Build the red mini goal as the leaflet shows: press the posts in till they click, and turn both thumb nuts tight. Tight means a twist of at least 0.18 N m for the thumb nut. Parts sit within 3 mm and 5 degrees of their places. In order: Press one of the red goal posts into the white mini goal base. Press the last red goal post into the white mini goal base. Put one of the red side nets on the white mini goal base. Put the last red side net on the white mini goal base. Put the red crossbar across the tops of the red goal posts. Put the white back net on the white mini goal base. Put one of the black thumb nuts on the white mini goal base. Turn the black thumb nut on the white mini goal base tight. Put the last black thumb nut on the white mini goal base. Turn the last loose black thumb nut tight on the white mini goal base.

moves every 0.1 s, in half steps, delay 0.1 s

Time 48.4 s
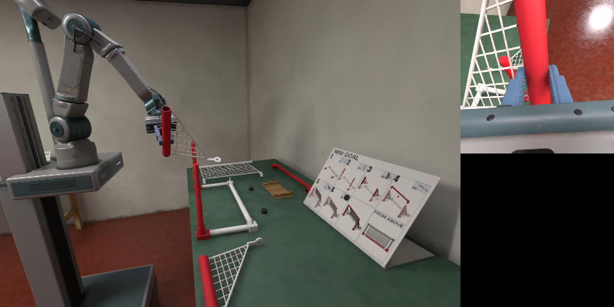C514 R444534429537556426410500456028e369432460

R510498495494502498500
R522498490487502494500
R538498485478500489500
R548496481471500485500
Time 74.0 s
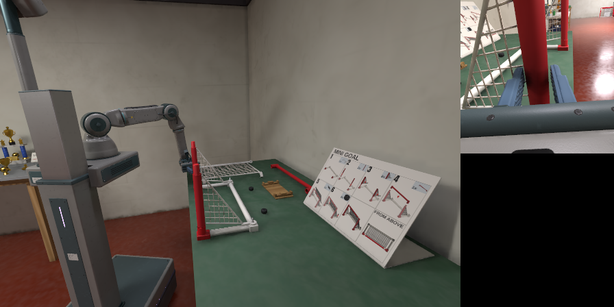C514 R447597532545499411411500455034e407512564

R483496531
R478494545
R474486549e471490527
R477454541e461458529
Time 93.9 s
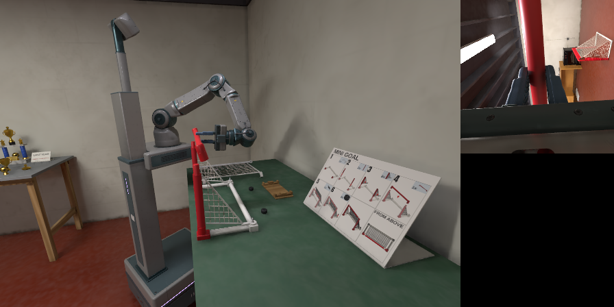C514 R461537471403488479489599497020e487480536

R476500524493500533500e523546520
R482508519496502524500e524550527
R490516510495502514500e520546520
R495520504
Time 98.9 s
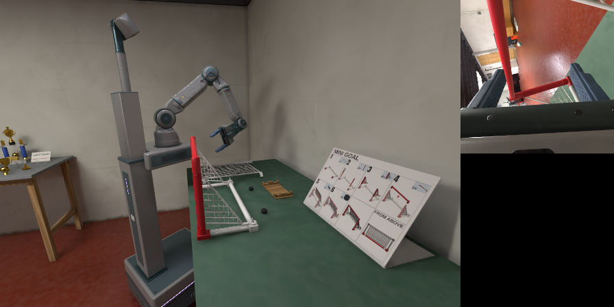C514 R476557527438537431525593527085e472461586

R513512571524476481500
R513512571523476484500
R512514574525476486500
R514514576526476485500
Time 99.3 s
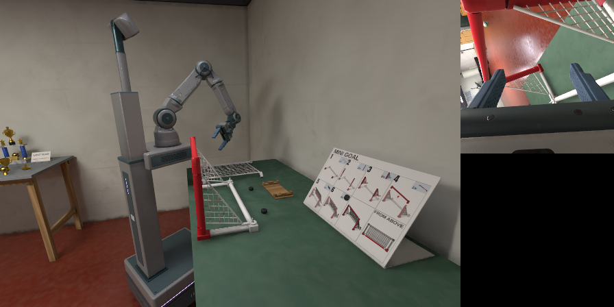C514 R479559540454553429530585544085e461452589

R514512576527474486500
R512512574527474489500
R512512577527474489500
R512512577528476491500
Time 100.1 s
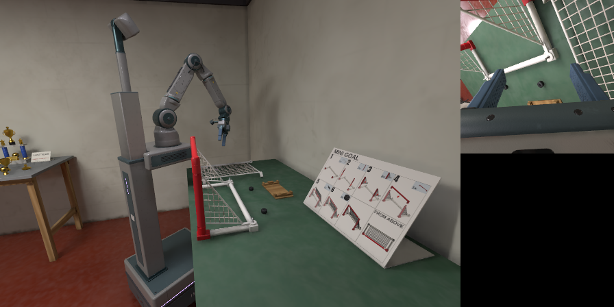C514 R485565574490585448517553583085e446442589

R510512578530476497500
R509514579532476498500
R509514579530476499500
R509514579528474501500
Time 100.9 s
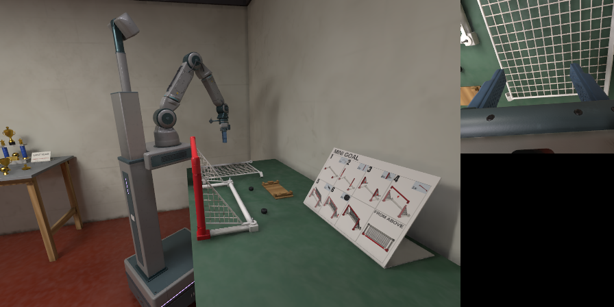C514 R488571607503599485484515598085e446440585

R502512532514490502500
R501508514
R501502507503498500500
hold
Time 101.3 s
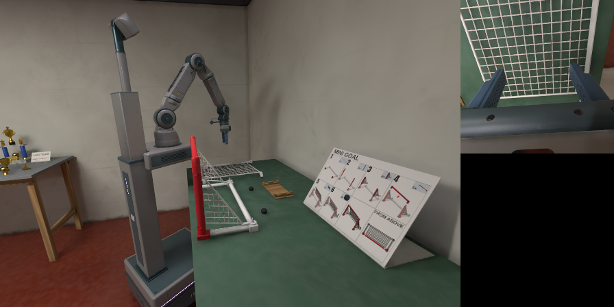C514 R489573612502600493477507597085e449442584

hold
hold
hold
R500516497
R500536497
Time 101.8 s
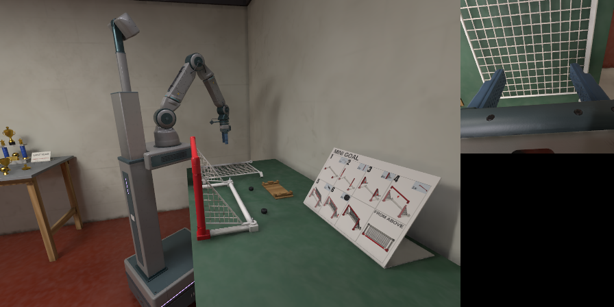C514 R489573613502600494477506597085e450442584

R502560496
R502576496
R501588494
R503592495
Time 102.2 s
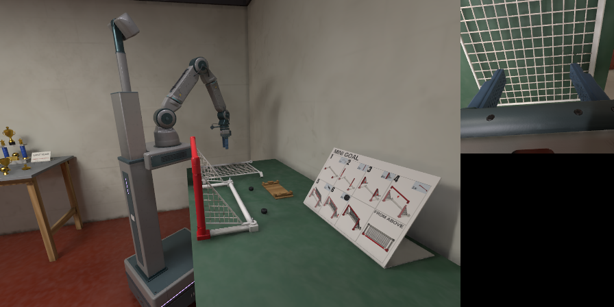C514 R489584612502600494477507597085e456448589

R503586495
R502576496
R499556496
R500536497
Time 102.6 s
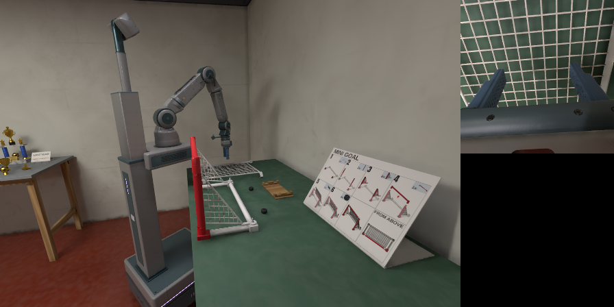C514 R489602611502600494477507597085e465460597

R502516499
R500506500
hold
hold
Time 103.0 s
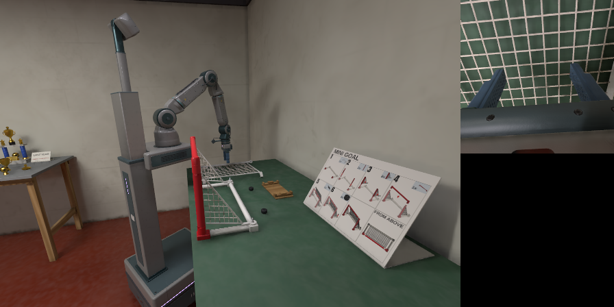C514 R490607610502600494477507597085e467464599

R500514500
R500530497
R500546497
R502552496
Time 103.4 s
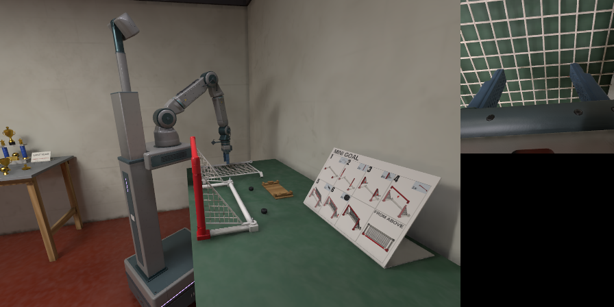C514 R489610610502600494477507597085e468466601

R502550496
R500544497
R499532498
R500522500
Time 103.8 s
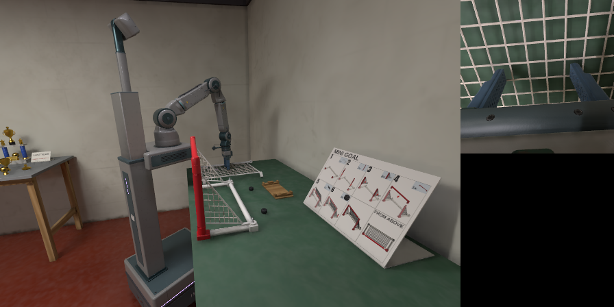C514 R490620610502600494477507597085e472475604

R500512500
hold
hold
R499500498500500500460
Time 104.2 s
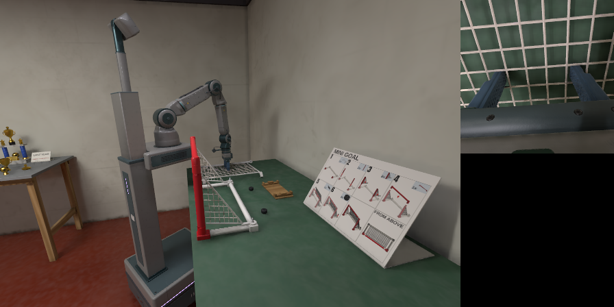C514 R490623610502600494477507597085e473478606

R499500498500500500460
R500500500500500500460
R500500500500500500490
R500500500500500500490
R500500500500500500490
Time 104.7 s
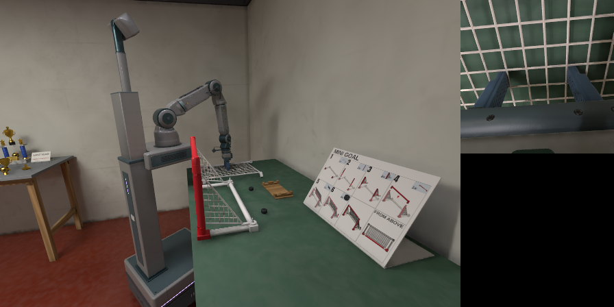C514 R490623610502600494477507597074e473478606

hold
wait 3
R500480500
R502456499500502500500
R509426498498504501500
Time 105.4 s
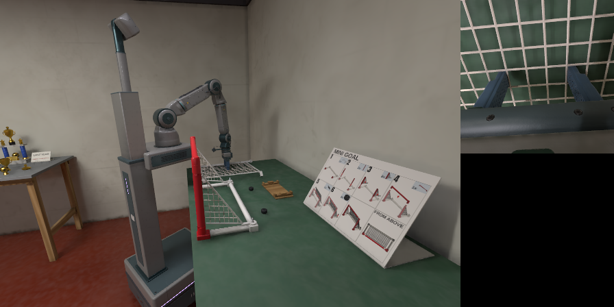C514 R490621610502600494477507597074e472477605

R518408496496508501500
R532398493492514499500
R542398485490520497500e466436460
R550400479489520499500e471444459
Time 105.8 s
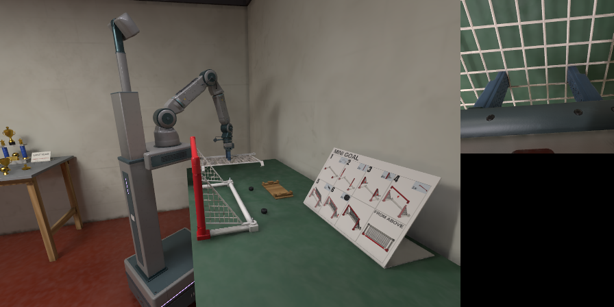C514 R494602608502599490485510598074e466463598

R552402472489520499500e473452463
R553404466487522500500e475460469
R552408462487522500500e478466472
R552410456487522500500e481472472
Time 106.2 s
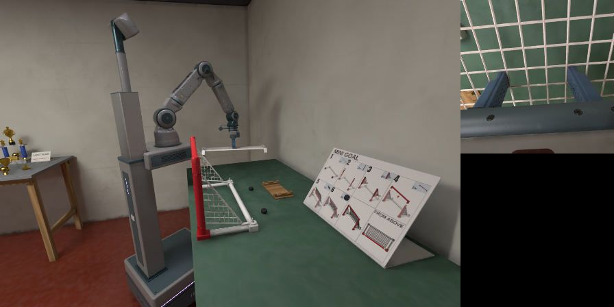C514 R505582602500598481500519598074e461452591

R552412449487522500500
R550416443487520500500
R549420436488520501500
R550426431488522501500
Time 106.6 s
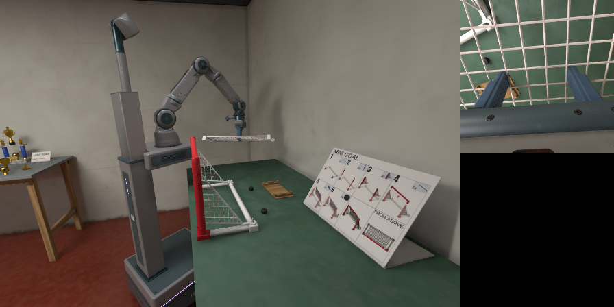C514 R515564591496596473515527595074e457447585

R548430425487522503500
R545434421487522503500
R543438415488520504500
R541446410488520504500
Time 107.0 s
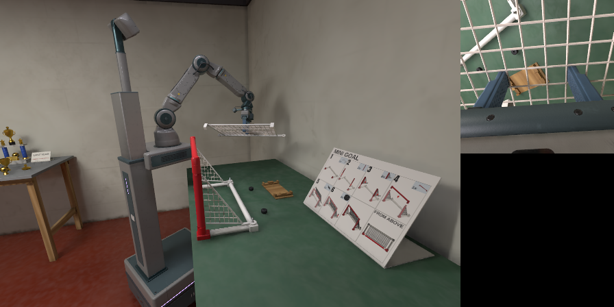C514 R525549575489593466529535589074e458446580

R540452405488522504500
R538456402488522504500
R533460400488522504500
R530466395488520504500
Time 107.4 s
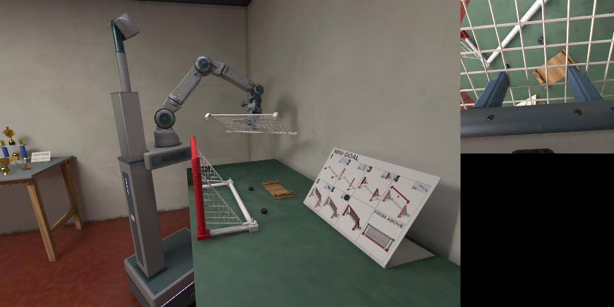C514 R532539555480590461541544580074e463449575

R527472395489520506500
R522480392489520506500
R518488390489522506500
R512494389489522506500
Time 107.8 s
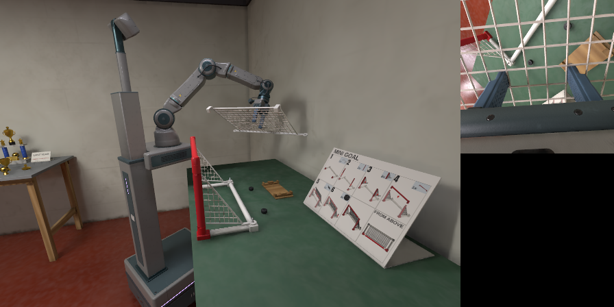C514 R537534533470586458550551570074e471454569

R506500388491522507500
R499510389491520507500
R490520391491520507500
R478530398491520507500
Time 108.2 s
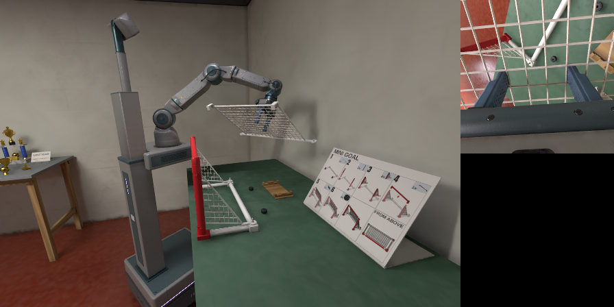C514 R538535510459581459557558558074e479463559

R469540405492522509500e523538449
R455552416492522509500
R443562430492522509500
R434566455492520509500
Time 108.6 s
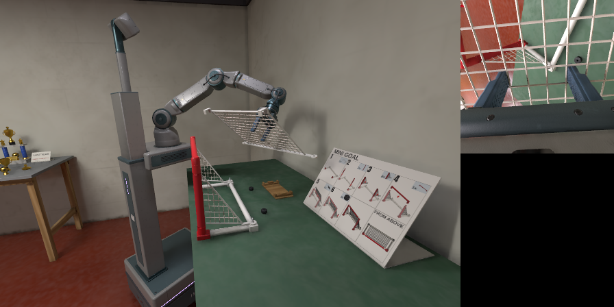C514 R530545491448576461561565545074e484471549

R435562475495518509500
R446548489496514508500
R462530494497510505500
R482514499
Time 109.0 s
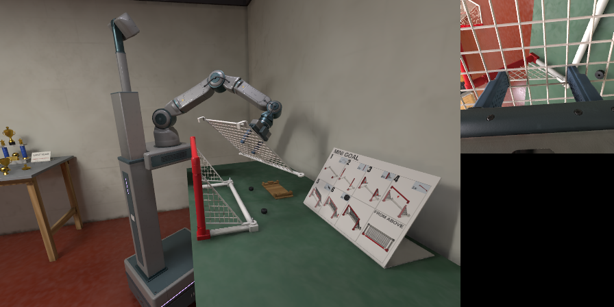C514 R518556486439571465562570535074e486474547

hold
hold
hold
R484506500500504503500
R466516496499508506500
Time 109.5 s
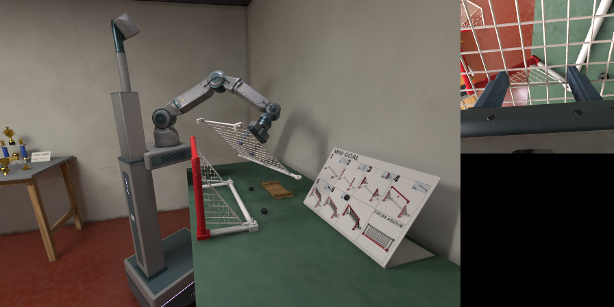C514 R517557486438571465562571534074e486474547

R444528490497516510500
R429536487494520512500
R416542487494524515500
R412544488495524517500
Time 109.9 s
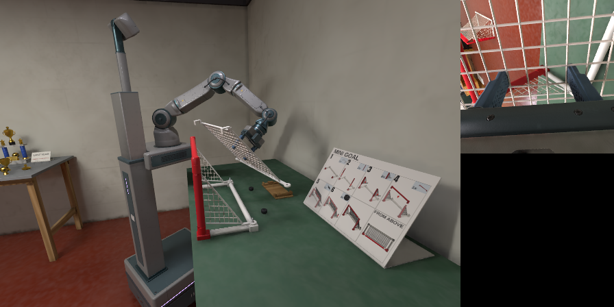C514 R506563485431566470561575526074e487476546

R415544488495524517500
R425546488495522514500
R448546492496514508500
R473544495498506504500
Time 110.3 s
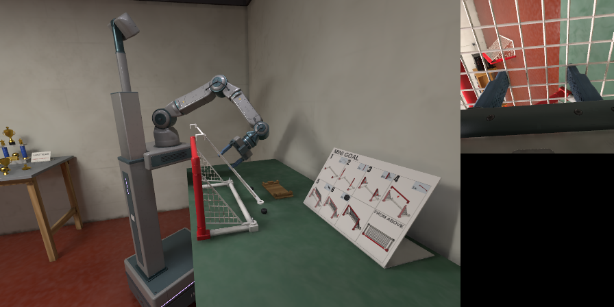C514 R491571482421558479556582515074e489481542

R492536499
R498530501
R500524500
R500520500
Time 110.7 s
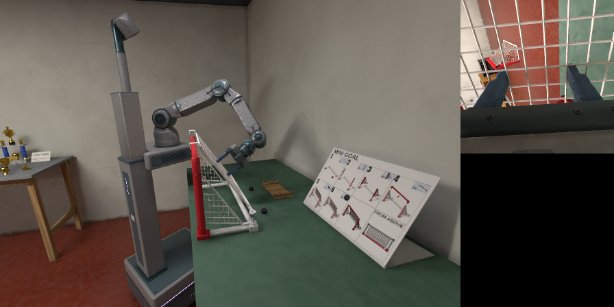C514 R486580482419556482554583511074e491487540

R500518500
R500520500
R500518500e503512490
R501514502
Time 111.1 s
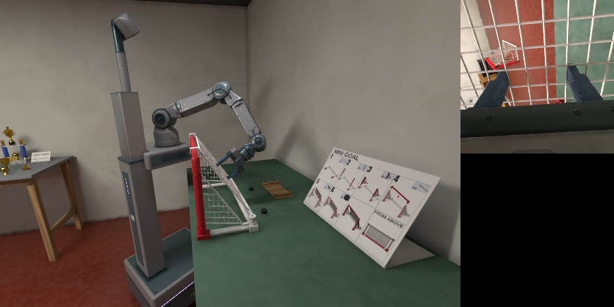C514 R485585482419556482554583511074e492490540

R501508502
hold
R500500500
hold
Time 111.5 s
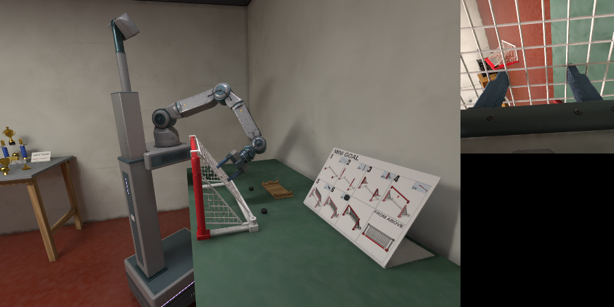C514 R486587482419556482554583511074e492491539

hold
R500506500
R500514500
R500516500
R500514500
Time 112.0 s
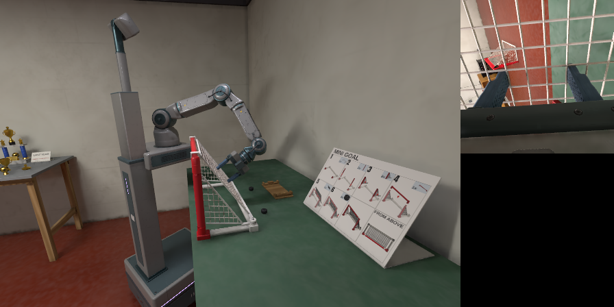C514 R486589482419556482554583511074e492492539

hold
hold
hold
R498500501500502500514
R498500501500502500510
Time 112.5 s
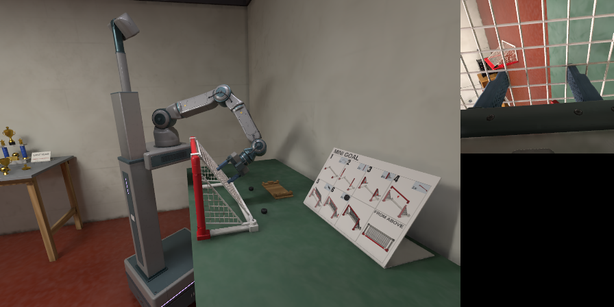C514 R486590482419556482554583511074e493493538

hold
hold
R503498500
R514490502
R525482506
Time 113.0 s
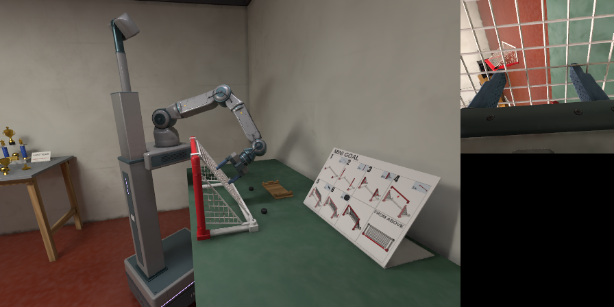C514 R486589482419556483554583511084e493493538

R536474507
R543470509
R553464512
R557460514
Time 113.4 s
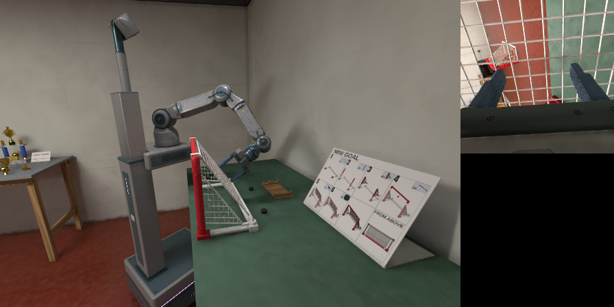C514 R492585483419556483555583511084e493493539

R549466510
R532478505
R515490503
hold
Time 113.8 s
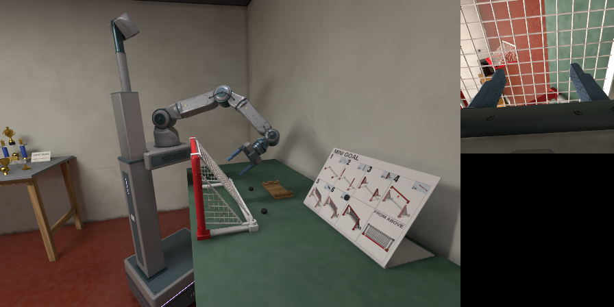C514 R502578485419556483555583511084e493494539

hold
hold
R507498492501496494465
R516498485502492486500
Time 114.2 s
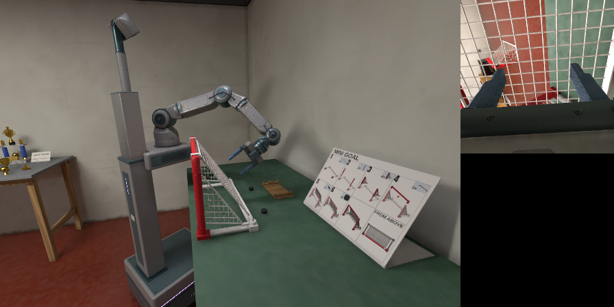C514 R503578485419556483555583511082e493494540

R529508472506488478500
R538522465508486471500
R543534461511482466500
R543536461511482466500
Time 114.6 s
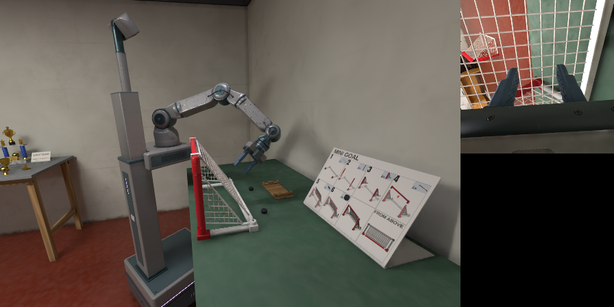C514 R509580479431569479566572520049e492491537

R542536462511482466500
R544538463514482466500
R543540464514482466500
R544540465517482466500
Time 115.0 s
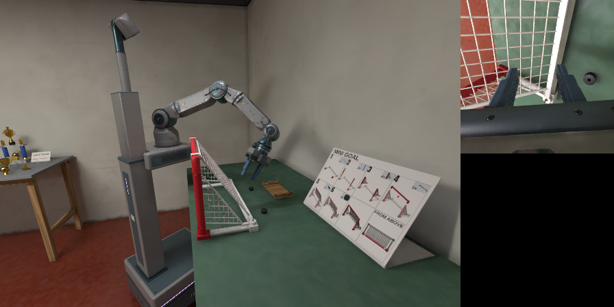C514 R518588471452585479578552535049e489489531

R543540467517482466500
R541540468517482466500
R539542469518482468500
R539542472519484470500
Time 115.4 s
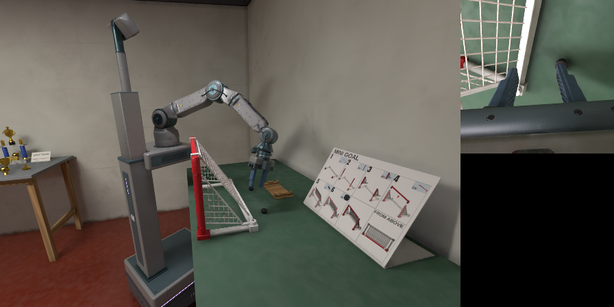C514 R527597465476596485582529550049e486489521

R536542474521484471500
R532542480520484474500
R522532486514488479500
R512522493509492485500
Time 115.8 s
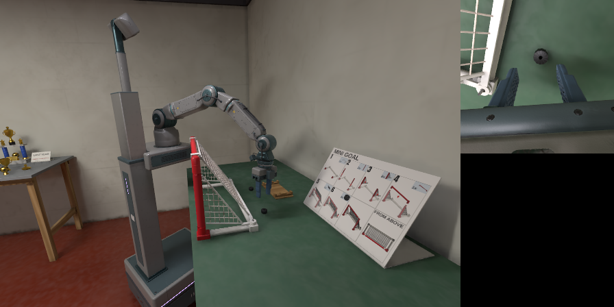C514 R534605459495600497579506561049e481494508

R504510499
hold
hold
R500500500
R500502500500500500494
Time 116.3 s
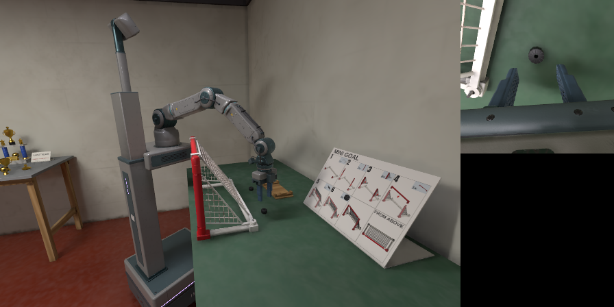C514 R535607459500600499577501563049e479496504

R497516500500498500500
R496530501500496500500
R496546501500494500500
R498552501
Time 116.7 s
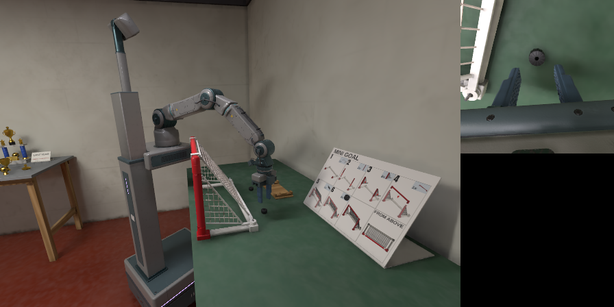C514 R534610459500600499576501564043e479498503

R500552500
R500544500
R500532500
R498522501
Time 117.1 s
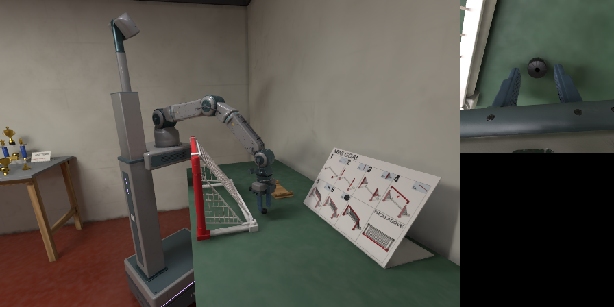C514 R534621459500600499575501566043e480506502

R500512500
hold
hold
R500498500500500500460
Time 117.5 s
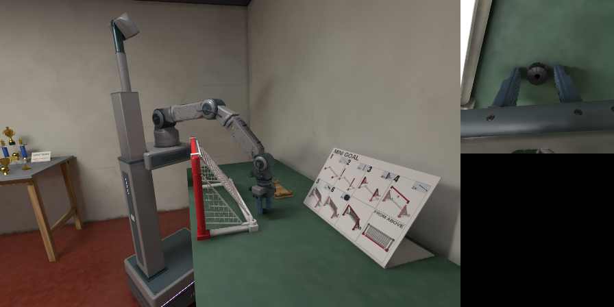C514 R534624459500600499575501566043e481509502

R500500500500500500460
R500500500500500500468
hold
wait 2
R500478500
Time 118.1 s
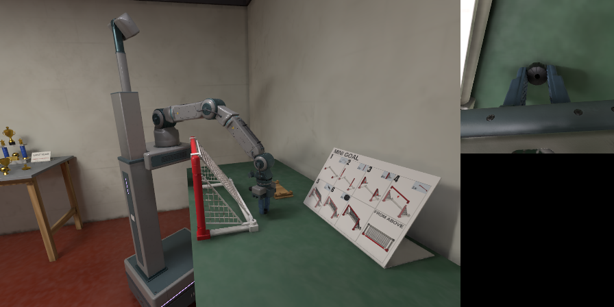C514 R534624459500600499575501566025e481509502

R500454500
R498422497500496500500
R493406491501492502500
R483402468500486500500e468434482
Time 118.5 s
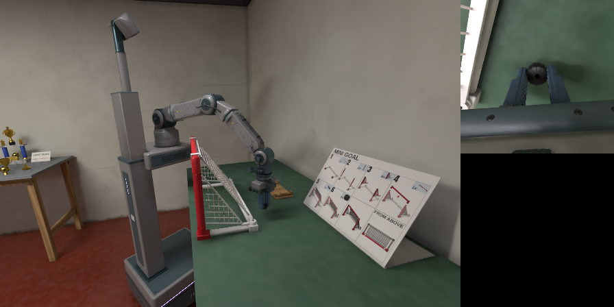C514 R534615459500600499575501567025e480502502

R470416445500482500500e461452467
R456440421500480500500e458474459
R453460410501480502500
R451484409501482502500
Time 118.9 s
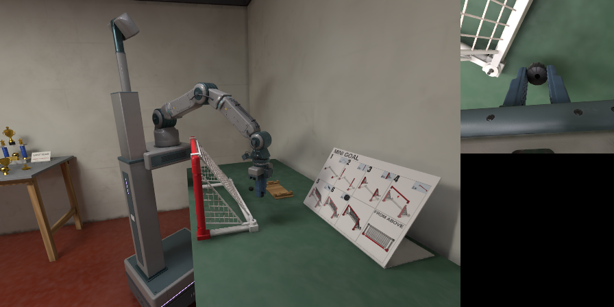C514 R530599451500600499568501574025e472491497

R455498413500482500500
R466514438500486500500
R480520462499490498500
R493516485
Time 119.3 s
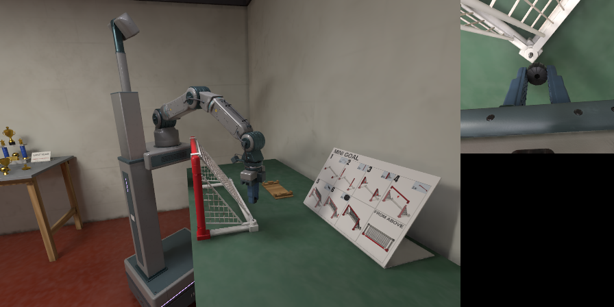C514 R519597431500600500557500582025e466496488

R498506494
hold
R498500501
R500500500
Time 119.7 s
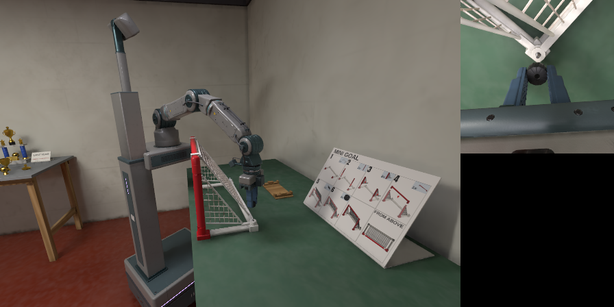C514 R518599430500600499555500584025e465498487

R500510500
R501524502
R500538503
R501542502
